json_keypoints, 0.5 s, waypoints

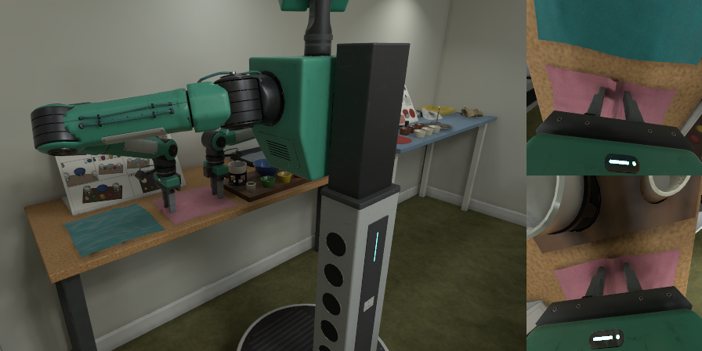R 426 112 13, 0 0 -100, -100 4 0, 35. L 433 301 13, 0 0 -100, 100 -2 0, 35. Base. Camera -597 714 523, 73 -59 -35, -63 -78 -1
{"right": {"points": [425.9, 112.2, 133.2, 453.0, 110.5, 13.2, 398.5, 112.6, 13.3]}, "left": {"points": [432.8, 300.9, 133.2, 460.4, 300.2, 13.2, 405.4, 301.3, 13.2]}, "base": [0.0, 0.0, 0.000]}

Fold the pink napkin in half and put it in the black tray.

{"right": {"points": [425.0, 112.2, 131.9, 449.8, 110.9, 12.0, 401.3, 112.8, 11.8]}, "left": {"points": [432.3, 301.5, 130.7, 456.7, 300.6, 10.8, 408.7, 301.5, 10.7]}, "base": [0.0, 0.1, 0.000]}
